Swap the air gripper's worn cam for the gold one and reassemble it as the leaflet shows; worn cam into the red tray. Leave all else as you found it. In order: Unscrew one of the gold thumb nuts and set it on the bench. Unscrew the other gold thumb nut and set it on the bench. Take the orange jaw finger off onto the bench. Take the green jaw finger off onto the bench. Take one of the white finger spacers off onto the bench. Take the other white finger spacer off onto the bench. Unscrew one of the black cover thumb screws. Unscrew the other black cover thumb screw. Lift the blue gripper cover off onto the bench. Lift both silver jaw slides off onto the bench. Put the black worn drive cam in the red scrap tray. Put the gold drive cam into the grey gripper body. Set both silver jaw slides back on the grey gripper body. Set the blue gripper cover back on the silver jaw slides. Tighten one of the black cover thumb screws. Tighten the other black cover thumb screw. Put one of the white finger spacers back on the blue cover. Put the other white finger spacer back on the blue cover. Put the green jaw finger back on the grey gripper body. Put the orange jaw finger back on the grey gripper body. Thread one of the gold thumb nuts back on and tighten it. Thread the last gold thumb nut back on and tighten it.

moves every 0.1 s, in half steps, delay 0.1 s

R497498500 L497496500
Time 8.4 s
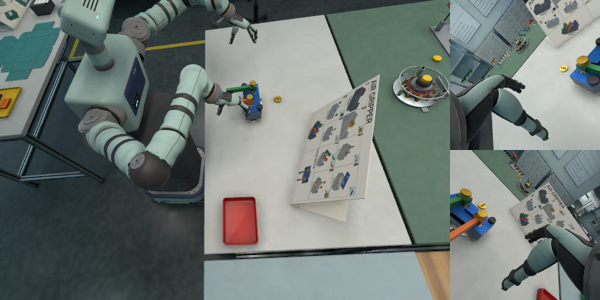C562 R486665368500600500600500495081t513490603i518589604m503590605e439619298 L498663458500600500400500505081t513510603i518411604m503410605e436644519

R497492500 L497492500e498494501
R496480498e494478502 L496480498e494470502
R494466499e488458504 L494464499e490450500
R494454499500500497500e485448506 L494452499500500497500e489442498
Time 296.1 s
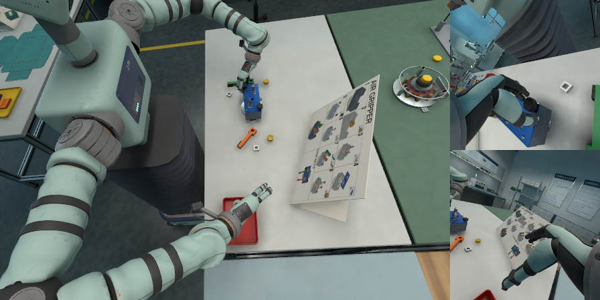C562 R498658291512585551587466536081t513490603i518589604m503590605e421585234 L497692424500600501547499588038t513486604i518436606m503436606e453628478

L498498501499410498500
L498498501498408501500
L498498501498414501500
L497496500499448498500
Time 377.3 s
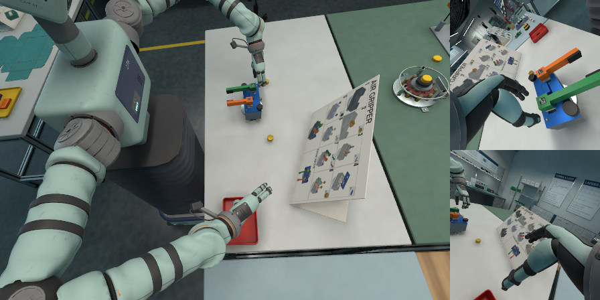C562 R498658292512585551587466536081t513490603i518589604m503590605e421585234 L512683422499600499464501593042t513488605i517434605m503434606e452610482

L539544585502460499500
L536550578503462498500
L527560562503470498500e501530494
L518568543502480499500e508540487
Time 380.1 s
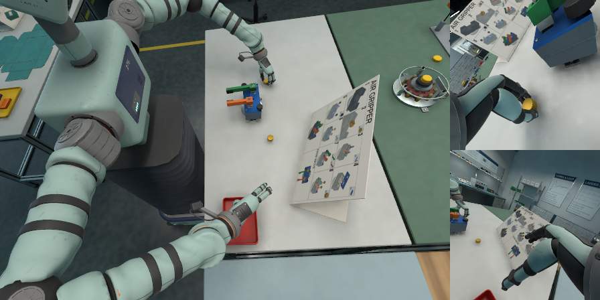C562 R497658291512585551587466536081t513490603i518589604m503590605e421585234 L523711445501600500433500574022t513479605i517445606m503446606e450628481

L497494500t501488497
L497476500i500506499
L497452500
L499428498i500507498
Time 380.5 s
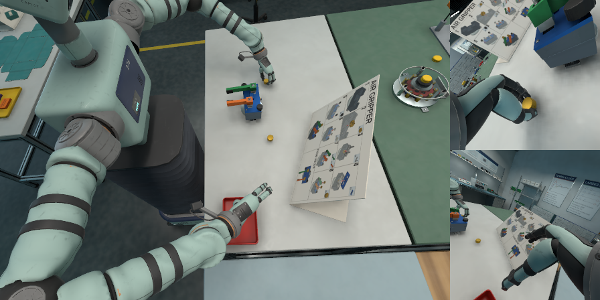C562 R498658292512585551587466536081t513490603i518589604m503590605e421585234 L523709445501600500433500574020t513477604i518444605m503446605e450626481

L495414496501498502500
L485414479500490503500e493422515
L475420461498482501500e499412508
L466440448500476500500e505412497
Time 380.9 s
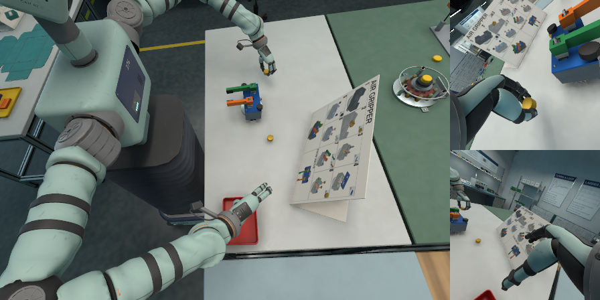C562 R498658292512585551587466536081t513490603i518589604m503590605e421585234 L521692443500600501431500572020t513477604i518445605m503446605e448612485

L459462438501472502500e509434491
L455468429500470503500e499478498
L450472423498466501500e493516507
L457476432499468498500
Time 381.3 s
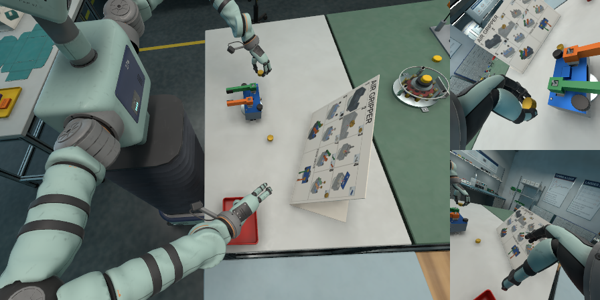C562 R498658291512585551587466536081t513490603i518589604m503590605e421585234 L513682429499600501418499557020t513477604i518445605m503446605e448599485

L473488455499476498500
L484498474497486500500
hold
L497500500
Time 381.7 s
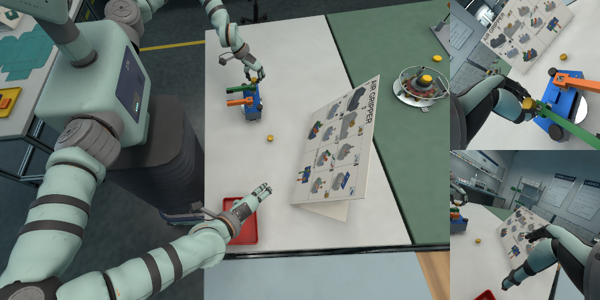C562 R497658291512585551587466536081t513490603i518589604m503590605e421585234 L506680418500600501409500540020t513477604i518445605m503446605e449604485

hold
hold
hold
hold
hold
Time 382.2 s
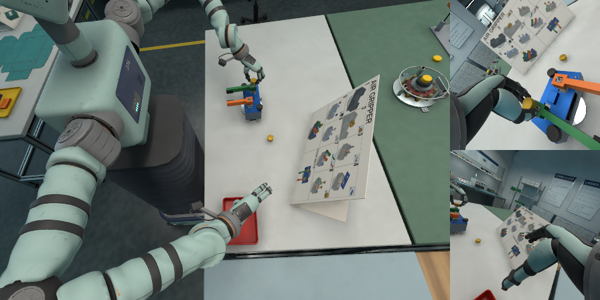C562 R498658291512585551587466536081t513490603i518589604m503590605e421585234 L506680418500600500408500540020t513477604i518445605m503446605e449604485

L497498502
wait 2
L496498501502500499500
L494500499502500496500
L494504499502500496500
L496506501t500491498i499506498
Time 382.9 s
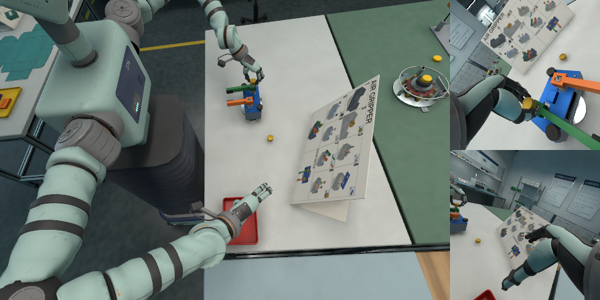C562 R498658291512585551587466536081t513490603i518589604m503590605e421585234 L506681418502600501408501540020t513477604i518445605m503446605e449605485

Lt500493499i499504499m501504499
L497500500
hold
hold
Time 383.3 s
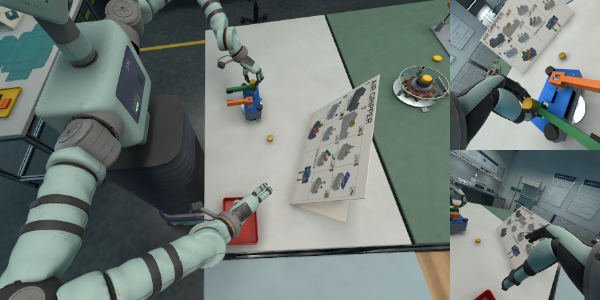C562 R498658291512585551587466536081t513490603i518589604m503590605e421585234 L506682418502600502408501540020t513478605i517444605m503446606e449606485

L498500501501500502500
L498502501502504503500
L498500501504532502500t500491498i500505499
L496500501501558502500
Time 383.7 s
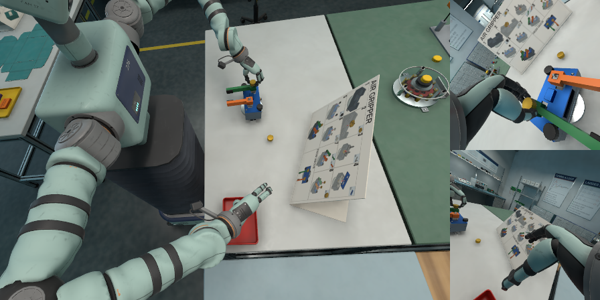C562 R498658291512585551587466536081t513490603i518589604m503590605e421585234 L506682418501600503411499545020t513478605i517444605m504446606e450606484

L496500501498560501500e514454485
L497498502500554500500t501490497i500506498
L500498503502550499500i500507498m500505498e519464479
L500498503502540499500
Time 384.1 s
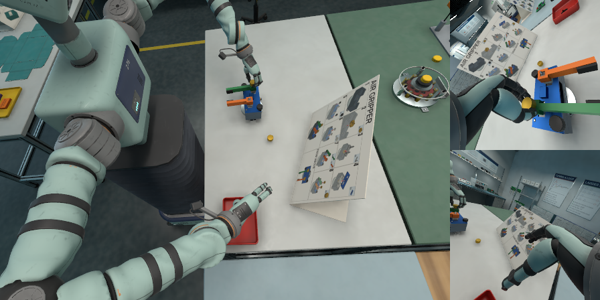C562 R498658292512585551587466536081t513490603i518589604m503590605e421585234 L505683419501600503438499579019t514477604i517444605m504446606e452596481

L498496501499522498500t499490497
hold
hold
hold
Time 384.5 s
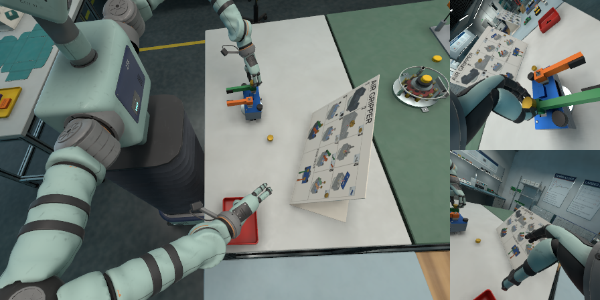C562 R497658291512585551587466536081t513490603i518589604m503590605e421585234 L506683419502600502450499586019t515477604i518444605m503446605e453596481

Lt499494499i500505499m500503499
Lt500499500i500501500m500501500
Lt500501500i500499500m500499500
Lt500501500i500498500m500498500
L497498500t500502500i500498500m500498500
Lt500502500i500497500m500497500
Lt499507500i500493500m500491500
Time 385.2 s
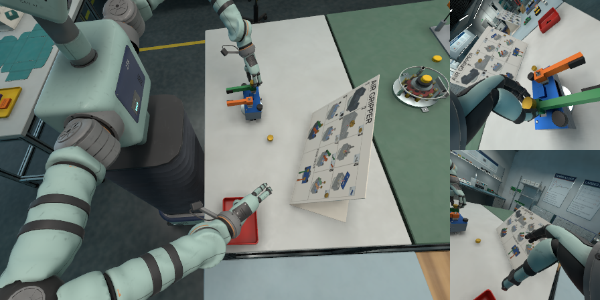C562 R498658292512585551587466536081t513490603i518589604m503590605e421585234 L506683419502600502450499586024t515479604i518441605m503444606e453596481

Lt499507500m500491500
Lt499506500
Lt499503500
hold
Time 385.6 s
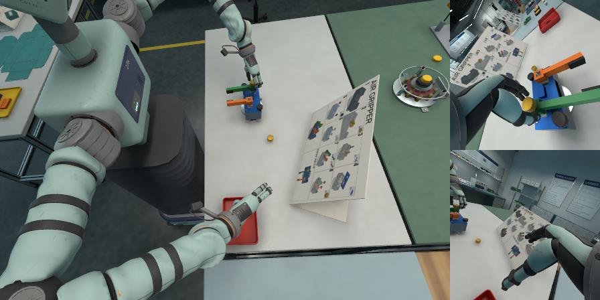C562 R498658291512585551587466536081t513490603i518589604m503590605e421585234 L506683418502600502450499586039t514486605i518435605m503434606e453596481

hold
L500496497
L508494484497500502500
L516492481496500505500
L520494491
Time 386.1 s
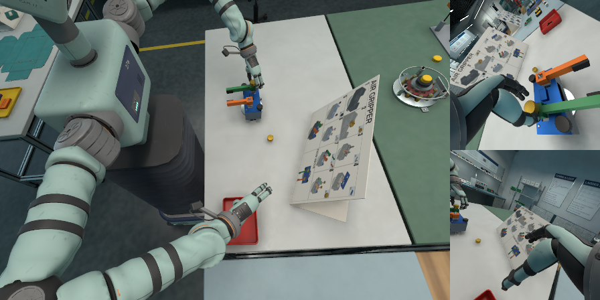C562 R497658292512585551587466536081t513490603i518589604m503590605e421585234 L507682416501600501450500586040t513487605i518435605m503434606e454597480

L521496495
L521496492499500498500t498496500
L520496483t498493500
L511496475t499491499
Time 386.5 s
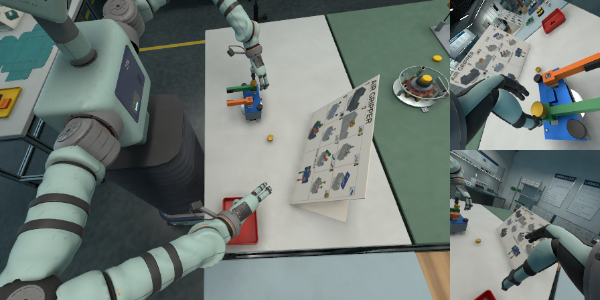C562 R497658292512585551587466536081t513490603i518589604m503590605e421585234 L512682415500600500450500586047t512494605i518435605m503434606e456599478

L503496473t501490499
L491496474t503491499
L481496479e511482487
L476498490t503498500e504482492
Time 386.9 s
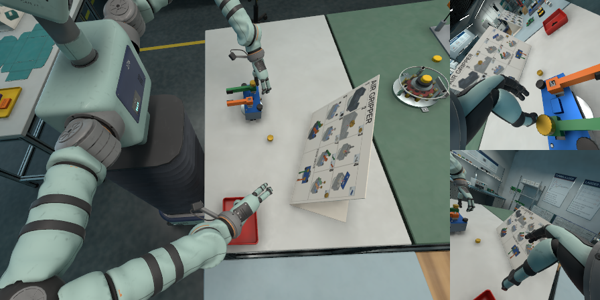C562 R498658291512585551587466536081t513490603i518589604m503590605e421585234 L512682409500600500450500587036t511483604i518435605m503434606e459599475

L474498501t502502501e497486500
L475498510t501505501
L479500519t500507501
L485500528t500509501
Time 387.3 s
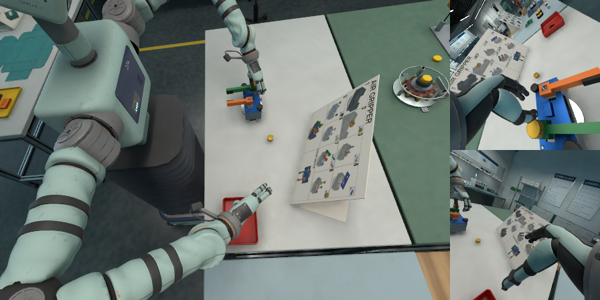C562 R497658291512585551587466536081t513490603i518589604m503590605e421585234 L507682409500600500450500586034t514480604i518435605m503434606e459595475

L494500529t499510501
L504500529t496511501
L513498525t495509500
L522498517t493506500
